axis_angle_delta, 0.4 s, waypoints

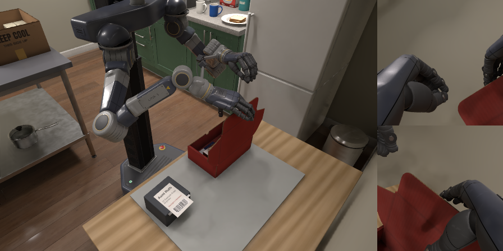R 573 -172 1070, 30 30 -91, 93 12 35, 96, tips 15 -12 123, 21 101 126, 4 106 126, -13 106 122, -28 102 104. L 561 -53 1145, 72 -39 -57, -52 25 -82, 0, tips 15 -44 124, 21 -54 125, 4 -51 125, -12 -51 122, -27 -53 109. Base. Camera 793 -863 1618, -39 65 -65, 86 51 -1

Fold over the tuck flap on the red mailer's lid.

right position: -1.6 -9.8 -2.1; rotation: 0.72 0.56 -0.41 21.5; thumb: 0.0 0.0 0.0; index: 0.0 0.4 -0.1; middle: 0.0 -0.1 0.0; little: -0.1 0.3 -0.2
left position: 4.0 -8.3 -1.1; rotation: -0.40 -0.92 0.04 5.5; gripper: 0.0; thumb: 0.1 -0.3 -0.1; index: 0.0 0.2 -0.1; middle: 0.0 0.2 -0.1; ring: -0.1 0.0 0.0; little: 0.0 0.0 0.0
base: 0.0 0.0 0.0
